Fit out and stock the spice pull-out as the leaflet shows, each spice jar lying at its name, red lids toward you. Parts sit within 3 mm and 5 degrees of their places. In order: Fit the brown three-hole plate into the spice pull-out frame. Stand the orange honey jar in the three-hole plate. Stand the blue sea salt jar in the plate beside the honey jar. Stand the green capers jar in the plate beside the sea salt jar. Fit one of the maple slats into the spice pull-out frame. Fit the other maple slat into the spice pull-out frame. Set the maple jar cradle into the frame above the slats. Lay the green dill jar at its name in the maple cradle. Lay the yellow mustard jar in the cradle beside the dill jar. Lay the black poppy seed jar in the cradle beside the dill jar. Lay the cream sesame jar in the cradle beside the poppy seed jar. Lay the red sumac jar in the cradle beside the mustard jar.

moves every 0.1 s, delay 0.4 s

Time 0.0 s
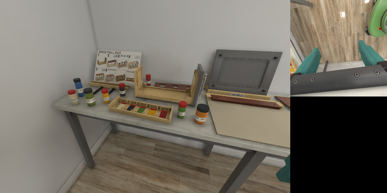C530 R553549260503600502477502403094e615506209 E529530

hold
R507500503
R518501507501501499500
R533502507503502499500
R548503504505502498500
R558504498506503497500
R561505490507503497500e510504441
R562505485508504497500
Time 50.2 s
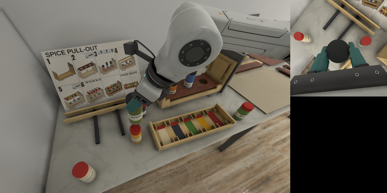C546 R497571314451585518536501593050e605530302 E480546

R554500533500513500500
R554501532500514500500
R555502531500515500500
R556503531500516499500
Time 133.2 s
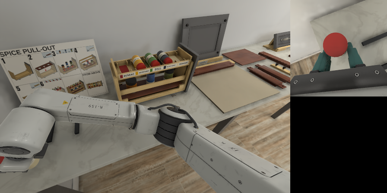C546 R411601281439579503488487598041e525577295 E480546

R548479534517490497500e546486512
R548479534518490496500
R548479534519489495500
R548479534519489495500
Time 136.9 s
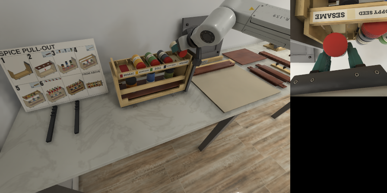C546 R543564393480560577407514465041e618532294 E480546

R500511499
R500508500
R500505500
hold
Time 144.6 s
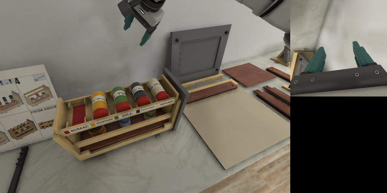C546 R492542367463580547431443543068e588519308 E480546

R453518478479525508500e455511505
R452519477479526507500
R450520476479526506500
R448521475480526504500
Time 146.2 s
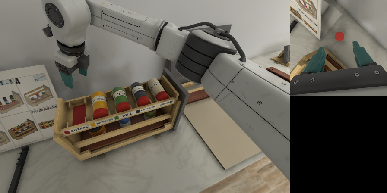C546 R438572342466593511530500595068e535533311 E480546

hold
hold
hold
hold
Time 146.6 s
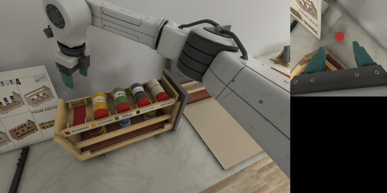C546 R438573342466593511530500595068e536532311 E480546

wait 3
R500500500
hold
R500501500e501498500
Re502496500
Re502493500
Re502493500
Re502492500
Re501493499
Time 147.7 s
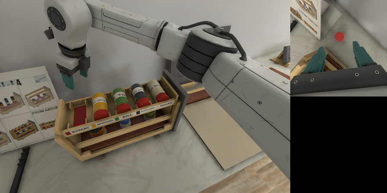C546 R438575342466593511530500596068e536534311 E480546

Re501491499
Re502490499
R501500500e502492499
Re502494499
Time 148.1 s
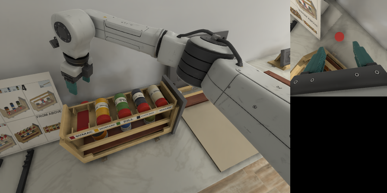C546 R438582342466593511530500596068e536537311 E480546

R500499500
Re500495500
hold
hold
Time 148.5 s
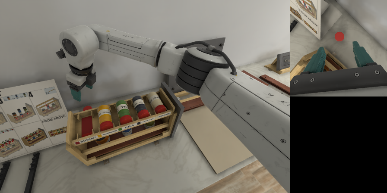C546 R438591342466593511530500596068e537543311 E480546

hold
R500499499
Re502488501
Re501479502
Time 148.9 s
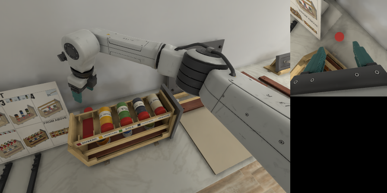C546 R438593342466593511530500596068e537543311 E480546

Re500476502
Re500478501
Re500480501
hold
hold
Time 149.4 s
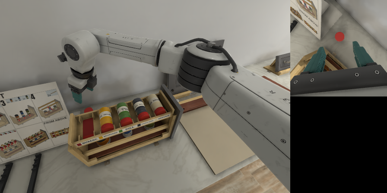C546 R438593341466593511530500596068e537539311 E480546

hold
hold
R500509500
R500520500
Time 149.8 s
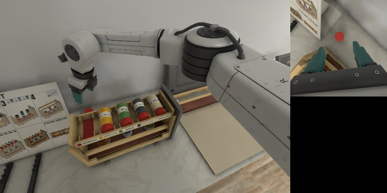C546 R438594342466593511530500595068e537532311 E480546

R500532500e496503499
R501540500e494509499
R501543500e495518498
R501542500
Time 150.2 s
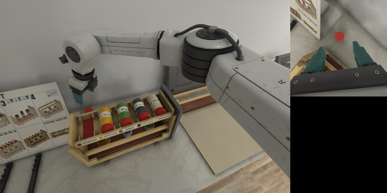C546 R438596342466593511530500595068e537533311 E480546

R500532500500500501500
R500521500
R500509500
hold
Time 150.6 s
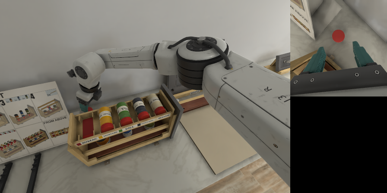C546 R438610342466594511530500596068e535537311 E480546

R500500499
hold
hold
hold
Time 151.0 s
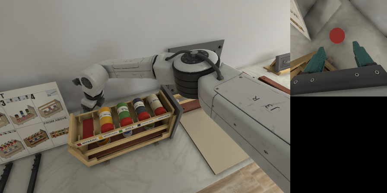C546 R438620342465593510530500596068e534543310 E480546

R500499500
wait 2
R495511502
R491523504
R488531504500500499500
R489530504
R490525503
R494517502
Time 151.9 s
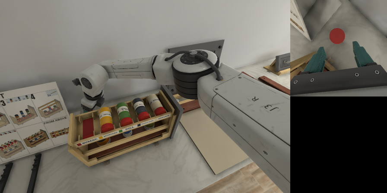C546 R437622342465593511530500595068e532545309 E480546

R497507501
R499502500
hold
R500500500500500500463
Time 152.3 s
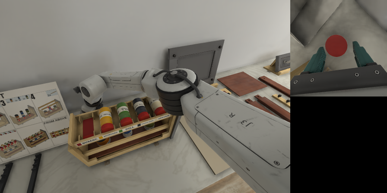C546 R433634344466594510530500596068e524554304 E480546

hold
hold
hold
hold
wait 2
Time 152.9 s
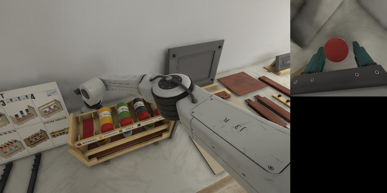C546 R432637344466594510530500596068e522556303 E480546

hold
hold
hold
R500489500501499501500
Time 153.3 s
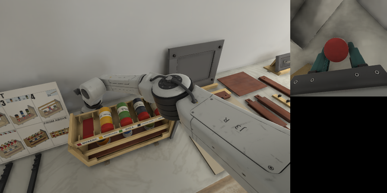C546 R432637344466594510530500596045e522556303 E480546

R500477500504496501500
R499463502509488503500
R498454502514481505500
R498449503518477505500
R497450502522475504500
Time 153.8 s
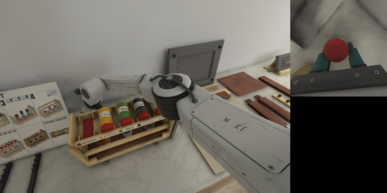C546 R432635344466593511529500596044e523555304 E480546

R497454501524475502500
R499457499525477500500
R502461495526479498500
R504464490527480496500
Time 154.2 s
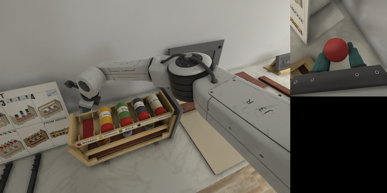C546 R431618345457588519506482598044e532543309 E480546

R507468484528481494500
R509472480528482492500
R511477478529484490500
R512481476529486488500
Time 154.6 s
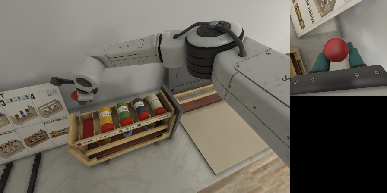C546 R431599344448578534474448581044e539528312 E480546

R512484474529487487500e492479492
R513486472528488485500e492487494
R514488471528490483500e487492494
R514488470528492481500e482494493
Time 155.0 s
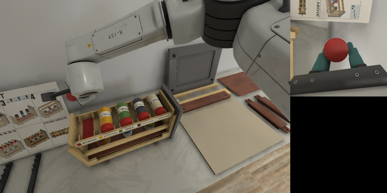C546 R434588337444567549449426544044e540509309 E480546

R515489468527493479500e479498493
R517490467526495478500e471494488
R518497469525496477500e463494483
R517504472523497476500e464506487
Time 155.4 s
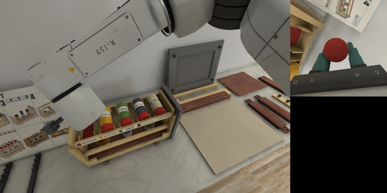C546 R440582325447555565429430501044e536502306 E480546

R514513482517499480500e470517492
R510519491511500486500
R505514497506500492500
hold
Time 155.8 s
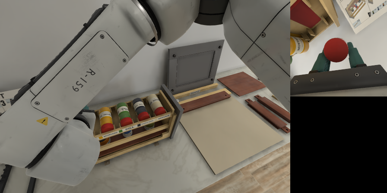C546 R447578312455542579413460472044e525499301 E480546

R501500500
hold
hold
hold
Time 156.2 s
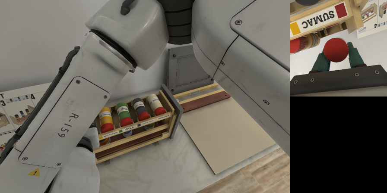C546 R451584307462535586407486465044e515505299 E480546

R501504500
R501509499499501500500
R500513499
R500513500
R501513500
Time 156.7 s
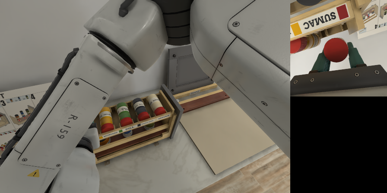C546 R451584307463536586407486465044e515505299 E480546

R500511499
R500508499
R500505500
R500502500
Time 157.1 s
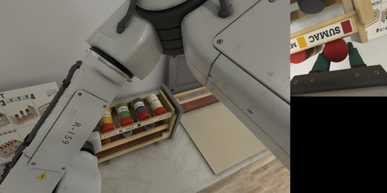C546 R452590307464537586407486466044e514509299 E480546

hold
hold
hold
R501500500500500500510
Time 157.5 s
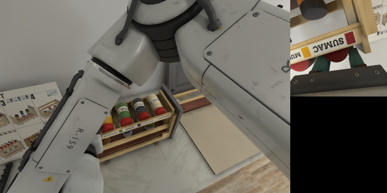C546 R451593307463536586407486466044e513512299 E480546

R501500500500500500504
hold
hold
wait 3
R501491495
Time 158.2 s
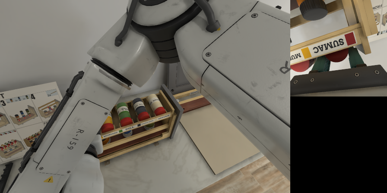C546 R451593306463536586407486466047e512512299 E480546

R503482490
R502473489
R500467492500500500533
R496458494
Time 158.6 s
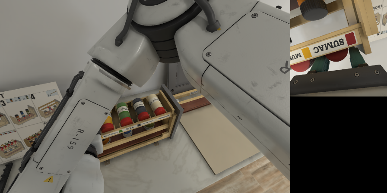C546 R452593306464536586407486466048e513512299 E480546

R493452496
R492451497e517473497
R493454497e521490506
R495465498e518500509
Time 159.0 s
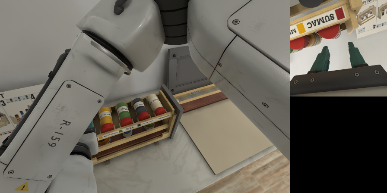C546 R452583303463536586407486466048e514505298 E480546

R497476499e510499505
R498488500
hold
hold
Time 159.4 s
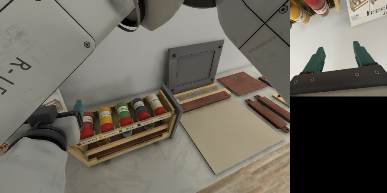C546 R449561301463537585407486466075e521494297 E480546

hold
hold
hold
hold
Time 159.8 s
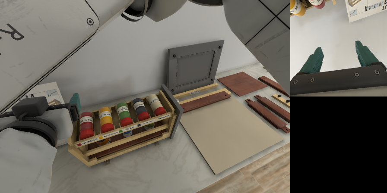C546 R448557301463537586407486466081e524494298 E480546

hold
hold
hold
hold
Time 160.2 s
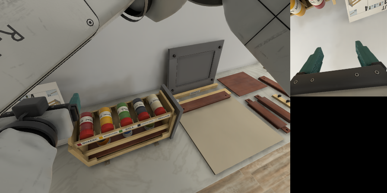C546 R448557301463536586407486466081e524494298 E480546

hold
hold
hold
hold
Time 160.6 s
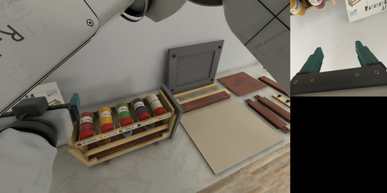C546 R448557301463536586407486466081e523494298 E480546

done
